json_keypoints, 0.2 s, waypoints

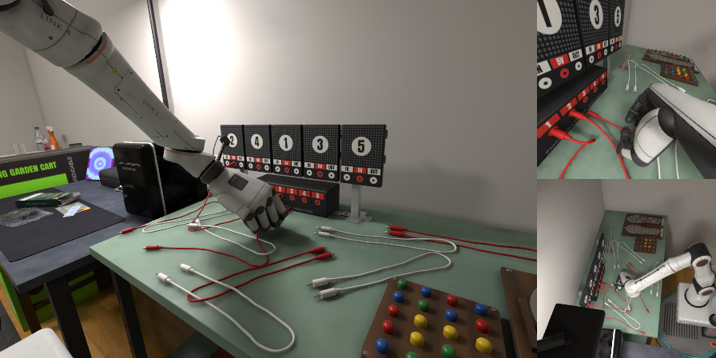R 634 9 787, 44 2 -90, 5 -100 0, 3, tips 24 49 154, 25 86 157, 9 61 105, -14 57 94, -31 56 84. Base. Camera 125 -385 1097, 77 58 -28, 59 -81 -6
{"arm": {"points": [581.6, 6.9, 894.5, 633.7, 21.1, 786.7, 634.8, -2.4, 786.7], "thumb": [24.3, 49.0, 154.5], "index": [25.2, 85.9, 156.9], "middle": [8.7, 61.4, 105.1], "ring": [-14.3, 56.8, 93.7], "little": [-30.5, 55.5, 84.2]}, "base": [0.0, 0.0, 0.000]}

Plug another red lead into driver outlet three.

{"arm": {"points": [581.0, 6.2, 885.9, 633.5, 20.3, 778.3, 634.5, -2.9, 778.3], "thumb": [24.2, 49.1, 154.4], "index": [24.9, 85.9, 156.9], "middle": [8.6, 61.5, 105.3], "ring": [-14.3, 56.9, 94.3], "little": [-30.1, 55.4, 84.2]}, "base": [-0.2, 0.2, 0.001]}
